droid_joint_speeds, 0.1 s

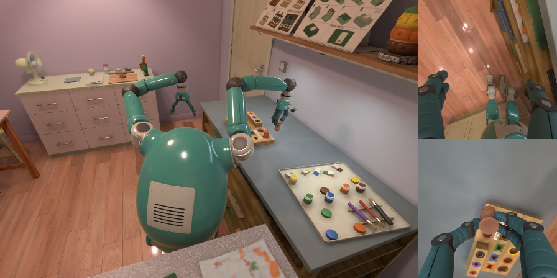R joints 154 16 114 93 59 86 -26, 488 -427 157, 2 3 -100, -73 69 1, 20, tips 0 -18 145, 12 19 146, -12 19 146. L joints 126 68 -71 102 -71 101 -25, 494 164 149, 0 0 -100, 0 -100 0, 126, tips 0 75 145, 12 -74 147, -12 -74 147. Torso joints 361. Base. Camera -688 -244 796, 81 16 -56, 21 -98 1

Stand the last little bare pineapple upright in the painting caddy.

[-0.15, -0.20, 0.24, -0.42, 0.18, 0.07, 0.16, 0.96, 0.000, 0.000, 0.000, 0.000, 0.000, 0.000, 0.000, 0.000, 0.000, 0.00, 0.00, 0.00, 0.00, 0.00, 0.00, 0.01, 0.00, 0.000, 0.000, 0.000, 0.000, 0.000, 0.000, 0.000, 0.000, 0.000, 0.000, 0.000, 0.000, 0.00]
